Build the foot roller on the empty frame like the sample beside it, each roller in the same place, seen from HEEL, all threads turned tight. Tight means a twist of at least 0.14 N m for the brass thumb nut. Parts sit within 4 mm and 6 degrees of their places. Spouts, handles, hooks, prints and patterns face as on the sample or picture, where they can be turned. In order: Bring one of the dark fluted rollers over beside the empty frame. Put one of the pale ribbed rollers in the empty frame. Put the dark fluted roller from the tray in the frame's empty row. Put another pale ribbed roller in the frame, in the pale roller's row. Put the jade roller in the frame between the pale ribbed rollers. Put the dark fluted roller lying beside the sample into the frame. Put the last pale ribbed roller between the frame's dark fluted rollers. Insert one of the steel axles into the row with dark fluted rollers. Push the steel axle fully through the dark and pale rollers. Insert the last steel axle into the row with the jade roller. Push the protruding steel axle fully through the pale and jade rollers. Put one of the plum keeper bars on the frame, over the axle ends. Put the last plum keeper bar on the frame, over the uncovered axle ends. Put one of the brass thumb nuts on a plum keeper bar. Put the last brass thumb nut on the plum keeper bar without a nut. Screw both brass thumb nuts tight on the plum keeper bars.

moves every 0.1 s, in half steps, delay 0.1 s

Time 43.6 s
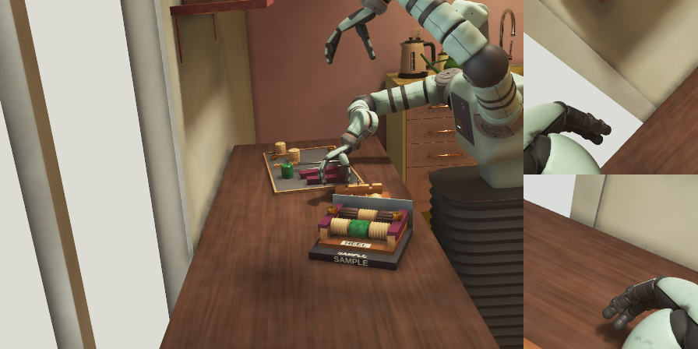C518 R542638647497590458400499506055t513506604i520573605m505573605e582604736 L547540580500600500600500494080t513510603i518411604m503410605e613546545

R472492620550500496500
R472492620548500496500
R472492620548500498500
R472494620550500498500
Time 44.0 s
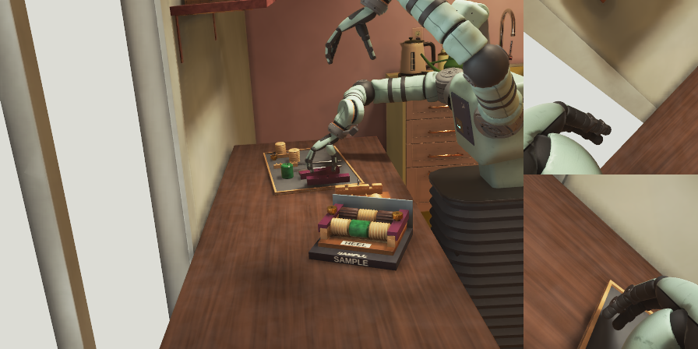C518 R535637674499600493400499505055t513506604i520573605m505573605e584593746 L547540580500600500600500494080t513510603i518411604m503410605e613546545

R472494620550500498500
R470494620548500498500
R470494620548500496500
R472496620548498496500
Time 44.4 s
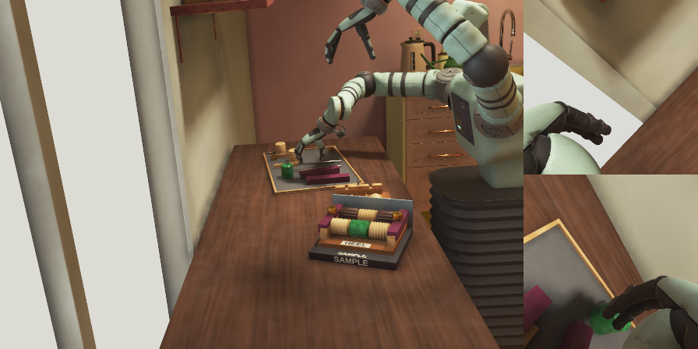C518 R528636702500596529400499504055t513506604i520573605m505573605e587586753 L547540580500600500600500494080t513510603i518411604m503410605e613546545

R472496620548498498500
R472496622550500498500
R472498618548500498500e510498513
R476498604542500499500
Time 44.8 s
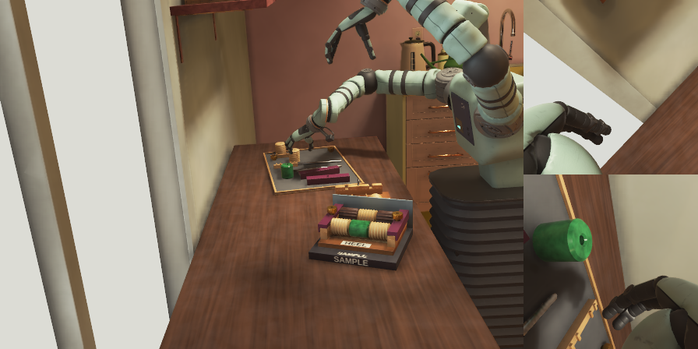C518 R522635729502579561400500503055t513506604i520573605m505573605e590585759 L547540581500600500600500494080t513510603i518411604m503410605e613546545

R482496585534500500500
R487498560524498499500
R492498537516498500500
R498498518508500501500
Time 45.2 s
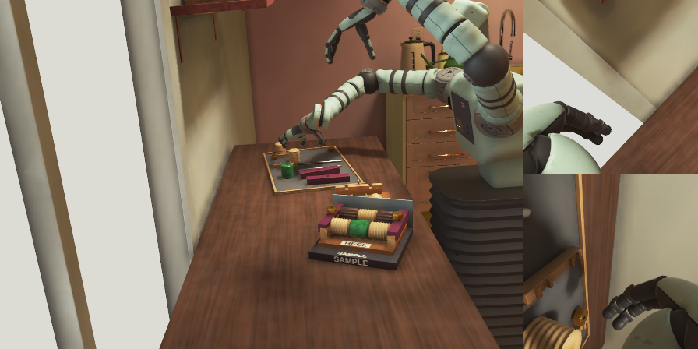C518 R517635746502563577400501502055t513506604i520573605m505573605e592585761 L547540581500600500600500494080t513510603i518411604m503410605e613546545

hold
hold
hold
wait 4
R502506502
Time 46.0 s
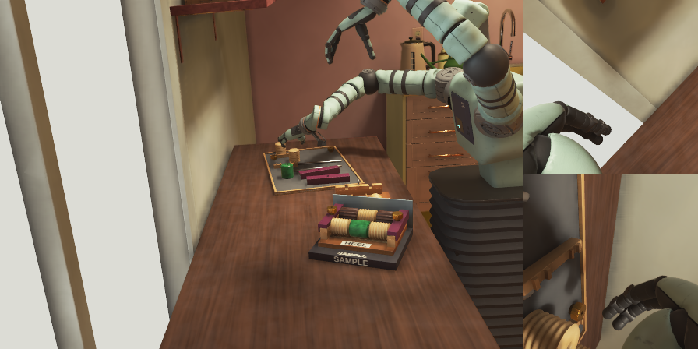C518 R517635748502562579400500502055t513506604i520573605m505573605e592585761 L547540581500600500600500494080t513510603i518411604m503410605e613546545

R503516506
R503530510
R504542514t500504500i500497500m500497500
R502540514t500506500i500495500m500495500
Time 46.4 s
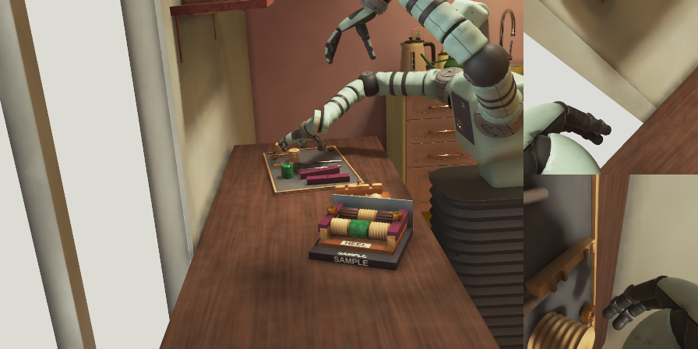C518 R517641749502562579400500503055t513506604i520573605m505573605e592588761 L547540580500600500600500494080t513510603i518411604m503410605e613546545

R502534514i500495500
R503526510t500505500i500495500m500495500
R503518508500500502500t500504500i500495500m500495500
R502508504t500504500i500495500m500495500
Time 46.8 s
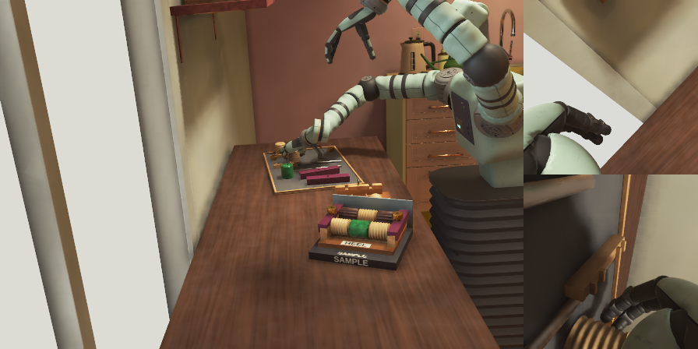C518 R517648752502562579400500503043t513511604i520567605m505567605e593592762 L547540581500600500600500494080t513510603i518411604m503410605e613546545

Rt500504500i500495500m500495500
Rt500499500i500499500m501500500
Rt501506499i500498499m500498499
Rt501513498i499495499m500496498
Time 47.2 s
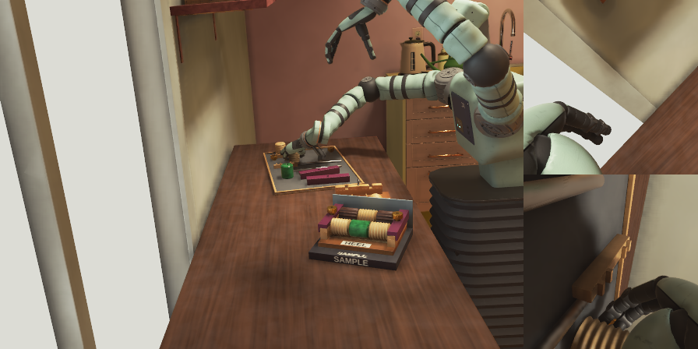C518 R517649752502561579400500503040t512512605i520564605m505564605e593593762 L547540580500600500600500494080t513510603i518411604m503410605e613546545

Rt502518497i499493499m500493498
R502494502t501516497
R504484500t501516497i499491499m500492498e498488498
R505470495498500500500m500491498
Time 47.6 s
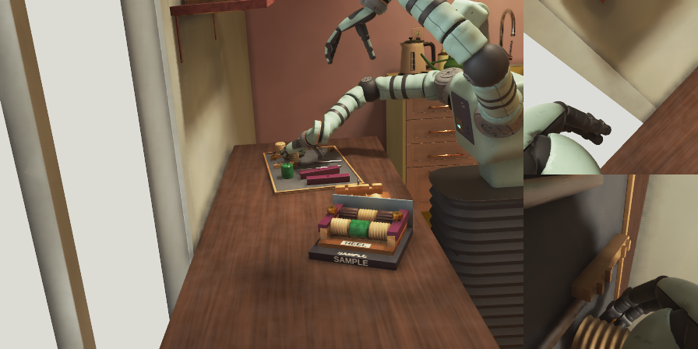C518 R517649752502562579400500503037t513515604i520564605m505564605e593593762 L547540581500600500600500494080t513510603i518411604m503410605e613546545

R513458476490498503500
R525452453480496504500
R538460427471494508500
R549474405463494510500
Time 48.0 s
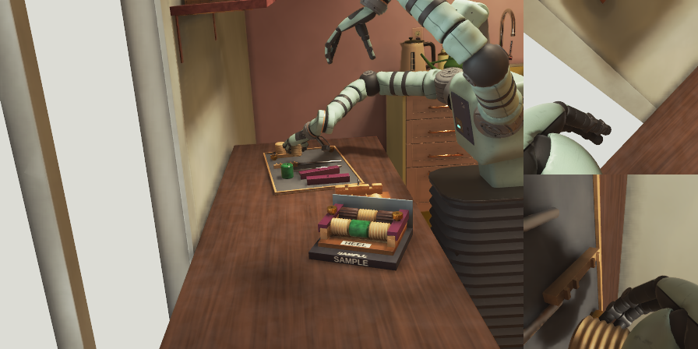C518 R521640744498570572400497500036t513515604i520563605m506563605e594588764 L547540581500600500600500494080t513510603i518411604m503410605e613546545

R554482395457494511500e502490504
R556484393455492509500e500492500
R556482393455492509500e498498498
R556482395455492511500
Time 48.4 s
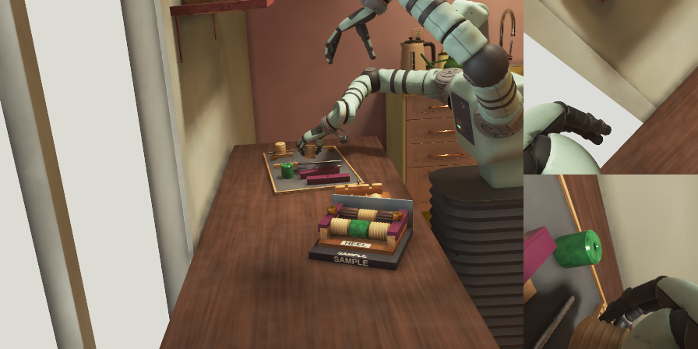C518 R532637720488588546401488497036t513514604i520563605m506563605e596585766 L547540580500600500600500494080t513510603i518411604m503410605e613546545

R556484393455492511500
R554486393455492511500
R556486393455492511500
R556486393455492511500
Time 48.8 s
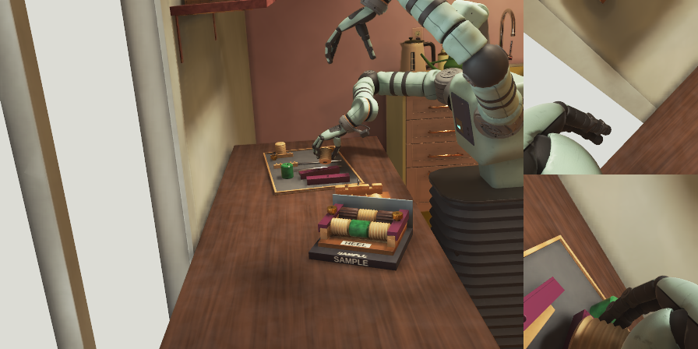C518 R543635695477596514403478497036t513514604i520563605m506563605e594587764 L547540581500600500600500494080t513510603i518411604m503410605e613546545

R554486395457492511500e478532466
R554488395457490511500e477538458
R556488395455490511500e478550452
R556488395455492509500e479558444
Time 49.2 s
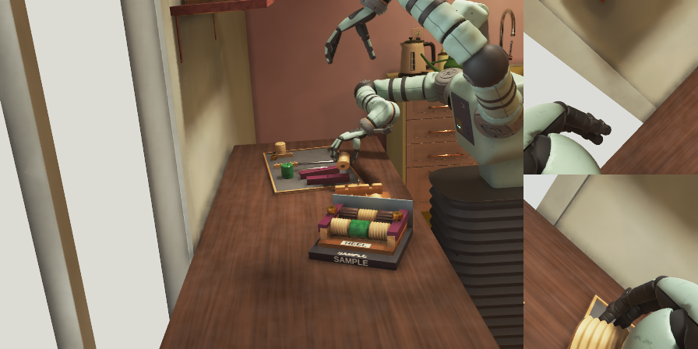C518 R554632670469593480405468499036t513514604i520563605m506563605e589595756 L547540580500600500600500494080t513510603i518411604m503410605e613546545

R554488395457492511500
R550490399457492511500
R544498414463492510500
R537510435471494508500e515576454
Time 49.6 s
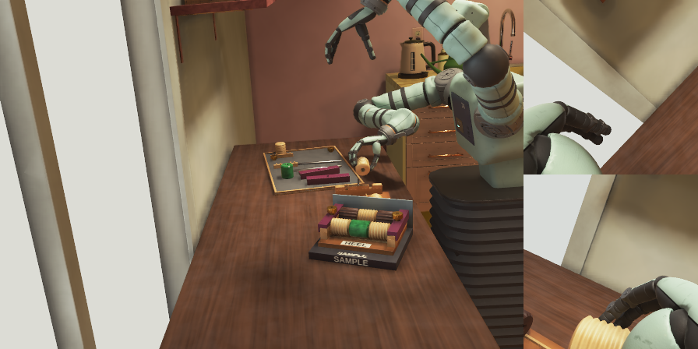C518 R565630646464579450408462505036t513514604i520563605m506563605e585609741 L547540580500600500600500494080t513510603i518411604m503410605e613546545

R522520463482496504500e523572477
R509522489e524550495
R504512500e514524502
R502502502
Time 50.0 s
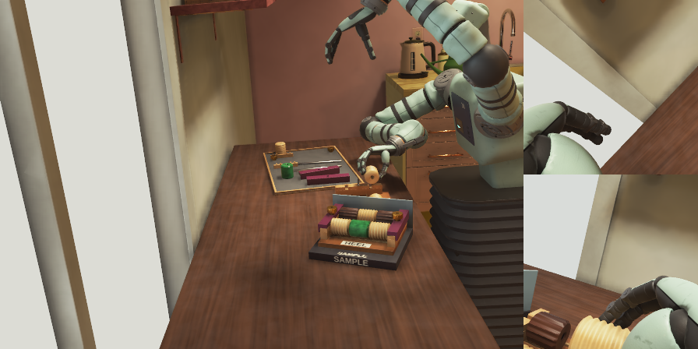C518 R569634639463572441409460507036t513514604i520563605m506563605e589624734 L547540580500600500600500494080t513510603i518411604m503410605e613546545

hold
hold
hold
hold
R502496504
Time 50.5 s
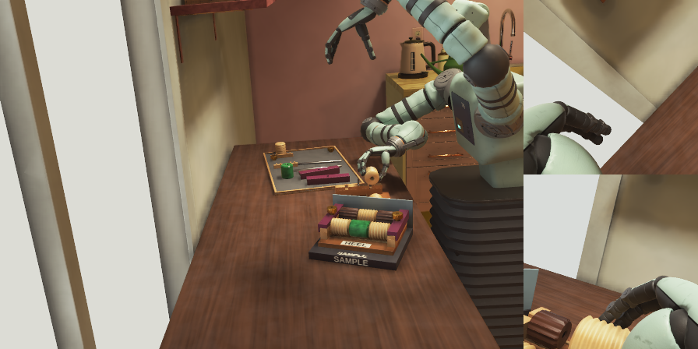C518 R569634639463572441409460507036t513514604i520563605m506563605e590625734 L547540580500600500600500494080t513510603i518411604m503410605e613546545

R503496506
hold
hold
hold
R504506502496498500500
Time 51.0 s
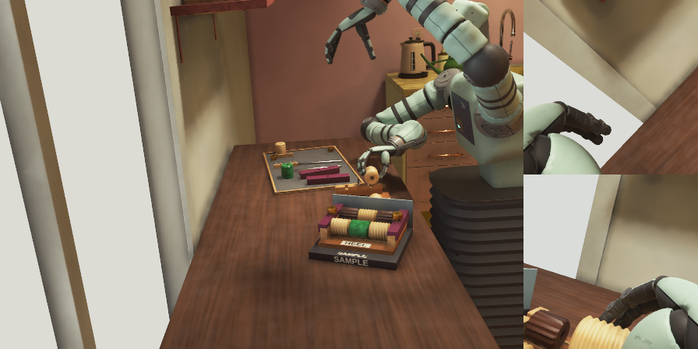C518 R569634639463572441409460507036t513514604i520563605m506563605e590625735 L547540580500600500600500494080t513510603i518411604m503410605e613546545

R504518502494496503500
R502530502494498503500
R502538502496498500500e507508511
R502536504e505504507
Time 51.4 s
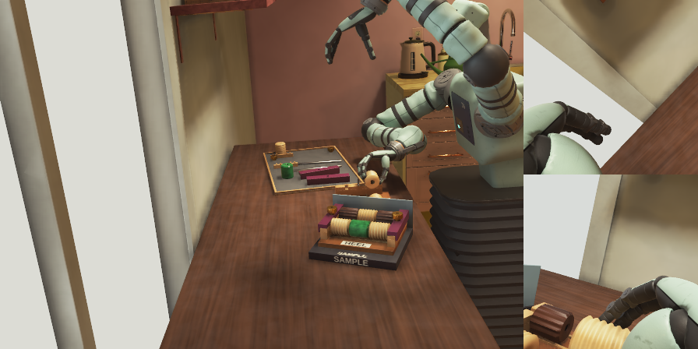C518 R569639639464570439409459507036t513514604i520563605m506563605e592627737 L547540580500600500600500494080t513510603i518411604m503410605e613546545

R502530504e507506505
R502520504e509512505
R502512504t501512498i500494499m499494499e511514505
R502506504t500504500i500498500m500498500
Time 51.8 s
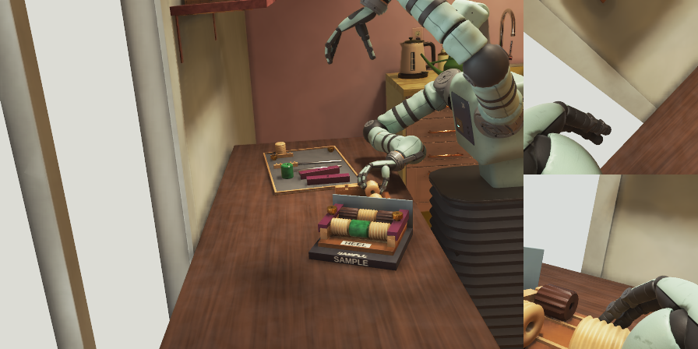C518 R569646639464569438409459507036t513514604i520563605m506563605e593629738 L547540580500600500600500494080t513510603i518411604m503410605e613546545

Rt500499500i500501500m500501500
Rt500499500i500501500
Rt500498500i500502500m500502500
Rt500498500i500502500m500502500
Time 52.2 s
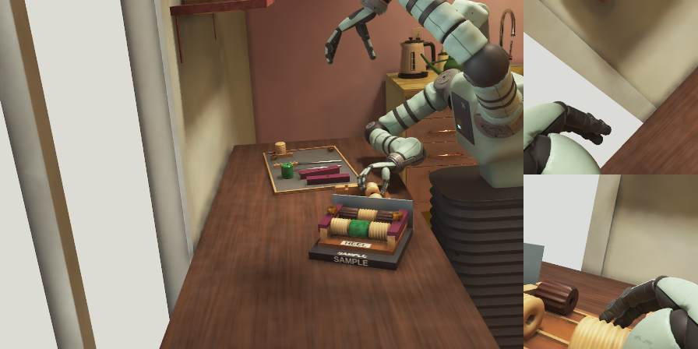C518 R569647640464570438409459507040t513513604i520565605m505565605e594630739 L547540580500600500600500494080t513510603i518411604m503410605e613546545

Rt500495500i499505500m500505500
Rt500496500i500504500
Ri500503500
Rt500499500
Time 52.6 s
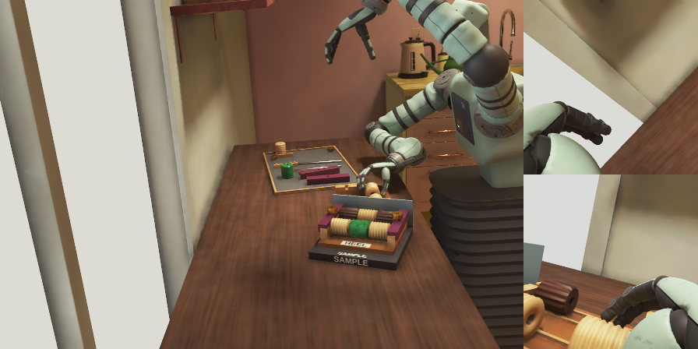C518 R569647640464570438409459507048t513509604i520569605m505570605e594630739 L547540580500600500600500494080t513510603i518411604m503410605e613546545

hold
hold
R502484502
R500466504t500497500i500503500m500503500
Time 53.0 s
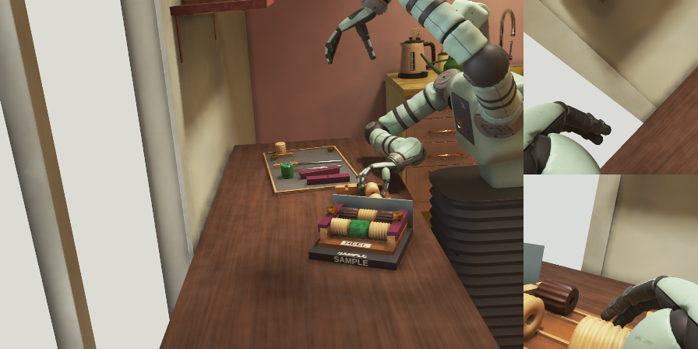C518 R569647640464570438409459507049t513508604i520570605m505570605e594630739 L547540580500600500600500494080t513510603i518411604m503410605e613546545

R491446513506500499500e482470504
R479434525518500498500e471446510
R455444546534500498500e469422526
R435464566546500497500e473404540
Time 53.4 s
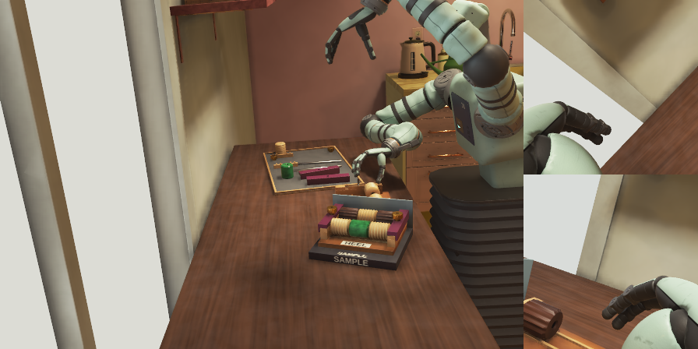C518 R565636644465576445409460503054t513506604i520572605m506573605e591624740 L547540580500600500600500494080t513510603i518411604m503410605e613546545

R429476577552500494500e481402541
R427482577554500494500e488408532
R428486575554500496500e492418521
R428488575554500496500
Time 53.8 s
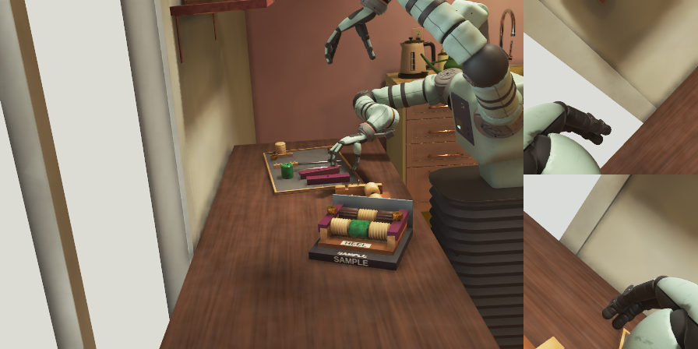C518 R549632661469593479407465487055t513506604i520573605m506573605e586603748 L547540581500600500600500494080t513510603i518411604m503410605e613546545

R428488575556502493500
R426488575556502495500
R426490575554500496500
R426490575554500496500
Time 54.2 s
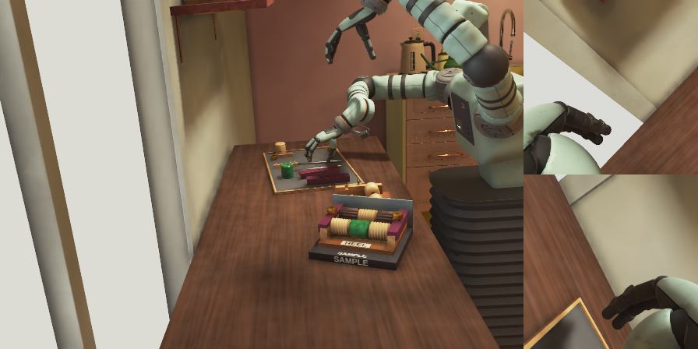C518 R532630679473594519406478475055t513506604i520573605m506573605e585589750 L547540580500600500600500494080t513510603i518411604m503410605e613546545

R429492577554500496500
R430494575554500496500
R437500566550500496500
R448512555540500497500
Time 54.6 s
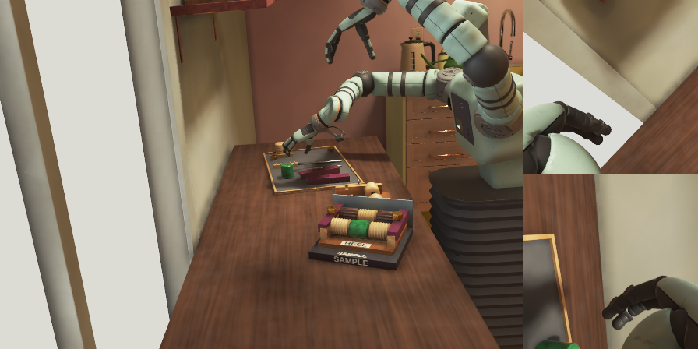C518 R516629697477580555405494469055t513506604i520573605m506573605e584584746 L547540580500600500600500494080t513510603i518411604m503410605e613546545

R470520532524498499500
R490524513510498501500e497510488
R500516504
hold
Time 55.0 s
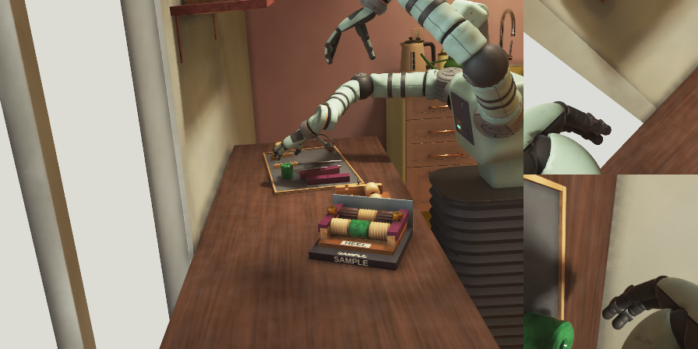C518 R510633703478571567405500468055t513506604i520573605m506573605e582586743 L547540580500600500600500494080t513510603i518411604m503410605e613546545

hold
hold
hold
hold
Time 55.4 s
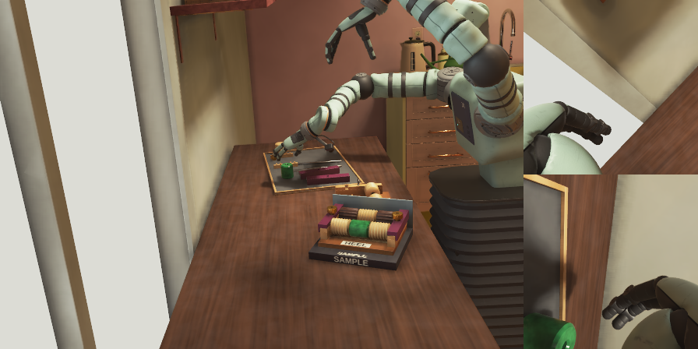C518 R510633703477571567405500468055t513506604i520573605m506573605e582586742 L547540580500600500600500494080t513510603i518411604m503410605e613546545

R502506504
R501518506
R499532510
R499542512t500503500i500498500m500497500
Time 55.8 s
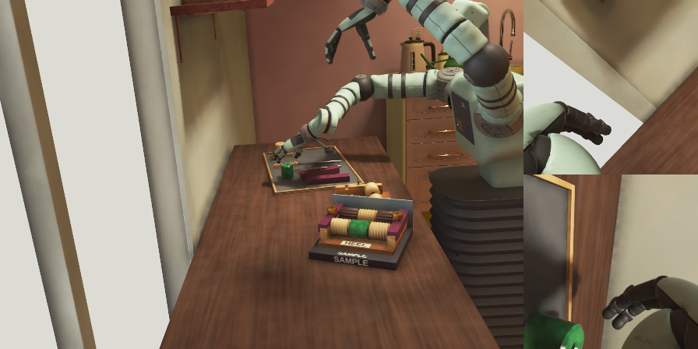C518 R509637704477571567405500468055t513506604i520573605m506573605e582587742 L547540580500600500600500494080t513510603i518411604m503410605e613546545

R499542512t500505500i500495500m500495500
R499534512t500505500
R501526510t500505500i500495500m500495500
R501518506t500505500i500495500m500495500
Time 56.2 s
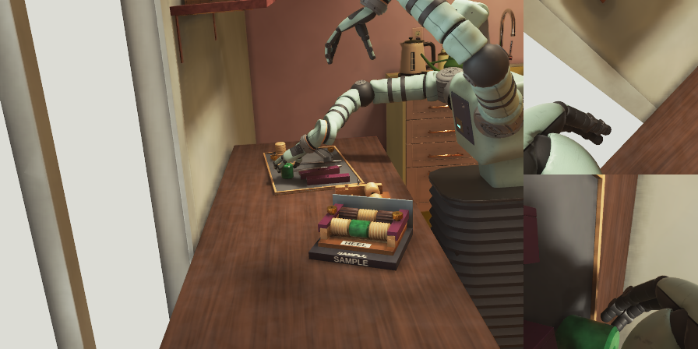C518 R509646706477571567405500468046t513510604i520568605m505569605e583593743 L547540580500600500600500494080t513510603i518411604m503410605e613546545

R500508504i500495500m500495500
Rt500504500i500495500m500495500
Rt500499500i500499500m500495500
Rt500505499i500498499m500498499
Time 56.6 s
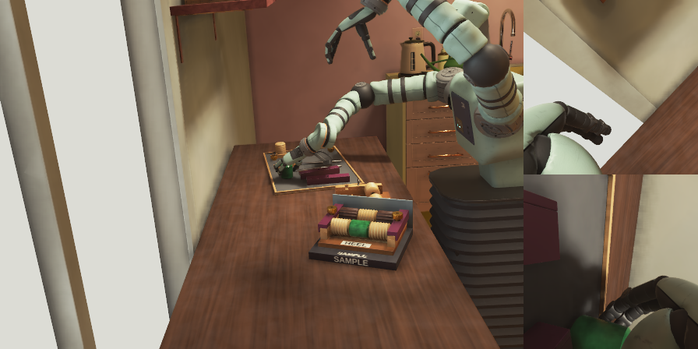C518 R508648707477571567405500468039t513512605i520564606m505564605e583594743 L547540580500600500600500494080t513510603i518411604m503410605e613546545

Rt501512498i499495499m500496499
Rt501519497i499492499m500495498
Rt501517497m500494498
R502484502t501517497i499491499m500492498
R504470500i499490498
R511448491494502499500
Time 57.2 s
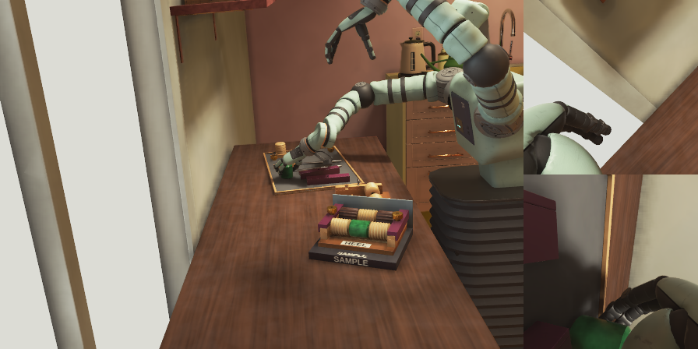C518 R508647707477571567405500468037t513514604i520563606m506564605e583594743 L547540580500600500600500494080t513510603i518411604m503410605e613546545

R519432478486504498500e498462504
R539440455471506497500e498466502
R558460431459508495500
R565474420451510494500
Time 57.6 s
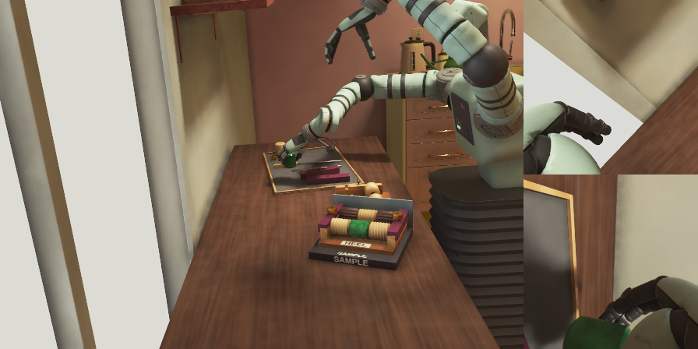C518 R513636701480579558404497471036t513514604i520563605m506563605e583587745 L547540580500600500600500494080t513510603i518411604m503410605e613546545

R567484417449512494500
R569488419449512492500
R569490419447510492500
R569490417447510492500
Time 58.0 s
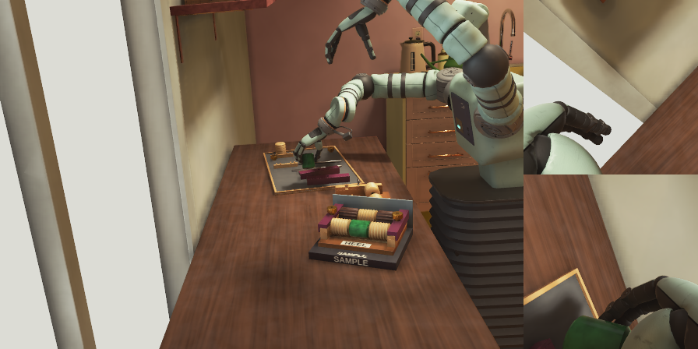C518 R527633682488596526402493480036t513514604i520563605m506563605e583587745 L547540580500600500600500494080t513510603i518411604m503410605e613546545

R569490417447510492500
R569490419447510494500
R569492419449510494500
R569492419449510492500
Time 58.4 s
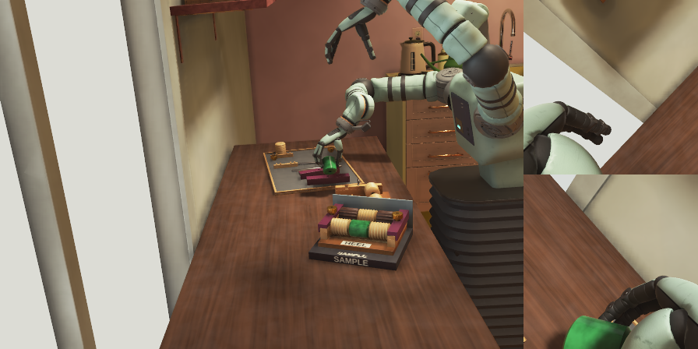C518 R542631662493599487401492491036t513514604i520563605m506563605e583592744 L547540580500600500600500494080t513510603i518411604m503410605e613546545

R571494419447510492500
R569494419447510494500
R567496421451510494500
R560504430457508493500e507562461
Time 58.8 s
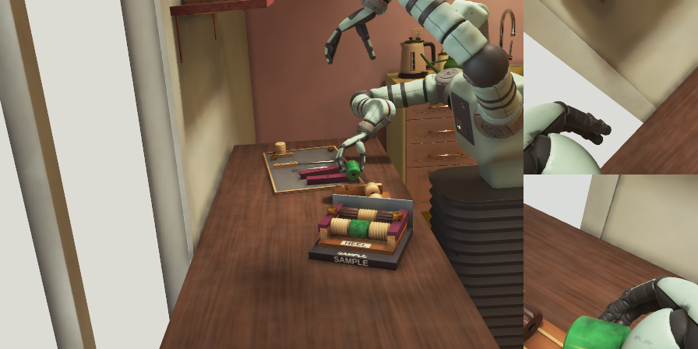C518 R557630642495587450400495502036t512514604i520563605m506563605e582602738 L547540580500600500600500494080t513510603i518411604m503410605e613546545

R548512444463506496500e512560468
R529520470478504499500
R513524492t503517497i499492499m499492498
R504514500
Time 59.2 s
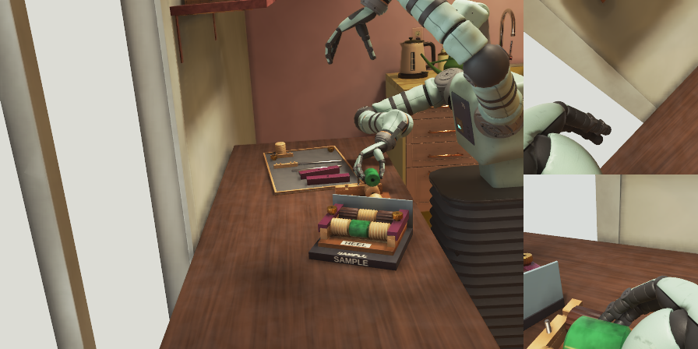C518 R567633629494571430400500508036t512514604i520563605m506563605e584615731 L547540580500600500600500494080t513510603i518411604m503410605e613546545

R502502502
hold
hold
R504504502494498501500
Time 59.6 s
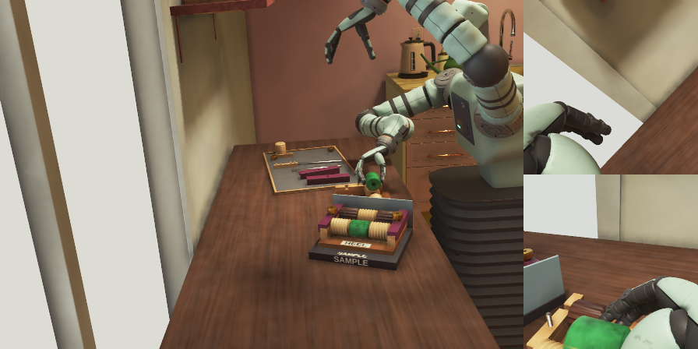C518 R567635629494571430400500508036t513514604i520563606m505563605e585617731 L547540580500600500600500494080t513510603i518411604m503410605e613546545

R504514502490496499500
R504528503492498501500
R504536503494498501500
R504534502e511518507
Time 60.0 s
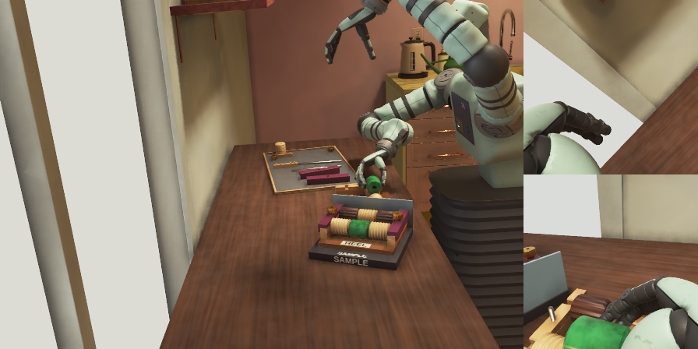C518 R568639629496567426400500506036t513514604i520563606m505563605e587621733 L547540580500600500600500494080t513510603i518411604m503410605e613546545

R502528502e506512503
R502520502e506510501
R502514502t501513498i500493499m500494499e504506502
Rt500504500i500498500m500498500
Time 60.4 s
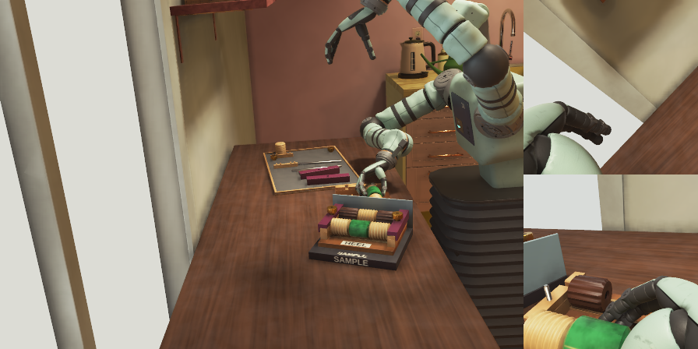C518 R568646629496566425400501505036t513514604i520563606m505563605e590625734 L547540580500600500600500494080t513510603i518411604m503410605e613546545

R502498502t500499500i500501500m500501500
Rt500499500i500501500m500501500
Rt500499500i500502500m500502500
Rt500498500i500503500m500503500
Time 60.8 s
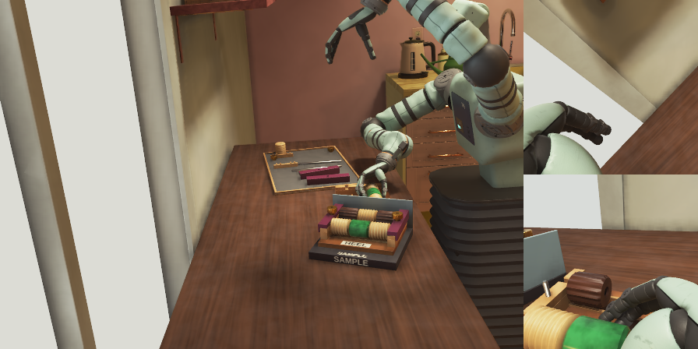C518 R568647629496566425400500505040t513512605i520565606m505564605e590625734 L547540580500600500600500494080t513510603i518411604m503410605e613546545

Rt500495500i500506500m500505500
hold
Rt500498500m500503500
Ri500501500
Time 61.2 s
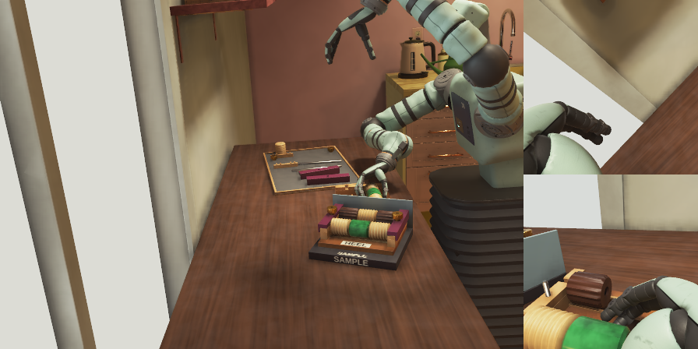C518 R568647629496566425400501505049t513508605i520570606m505569605e590625734 L547540580500600500600500494080t513510603i518411604m503410605e613546545

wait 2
R502484502 L506510503500502500500t500495501i500505501m500506500
R500466504t500497500i500503500m500503500 L511526507498504498500t500489501i500511501m500511500
R496446517504500500500 L517550508498506498500i500511501m500512500
R488434536512500501500m500503500e477438523 L521574510498508496500t500494500i500505500m500505500
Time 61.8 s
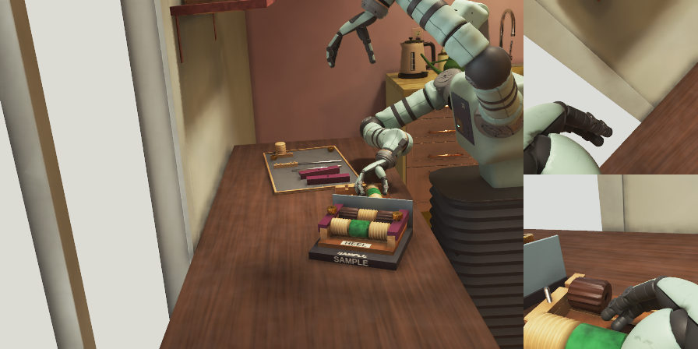C518 R568644629496566425400500505050t513508605i520571606m505570605e589624734 L548543581500600499600500492077t513506604i518416605m503415605e614547543

R472448568522500499500e482422549 L526596513496510497500t500499500i500499500
R458472600532500498500e496418571 L530610517495512495500t500490501i500506501m500504500
R453486614536500500500e509422577 L532616518495514495500t500498500i500502500m500502500
R454492616538498499500 L532618516495514495500t500492500i500504500m500503500
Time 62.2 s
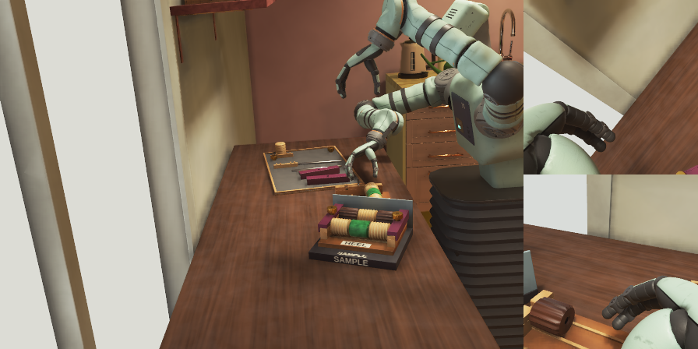C518 R561634643497577437400500506055t513506605i520573606m505573605e586608744 L553565583503600496599497485065t513499605i518422606m503421605e622555536

R452494617538498497500 L532618514495514495500t501483499i500510500m500506500
R451494615538500497500 L532618514495514495500t500503500i500499500m500499500
R451494613538500499500 L532618514495512495500m500499500
R451496615538500499500 L532618514495512495500m500497500
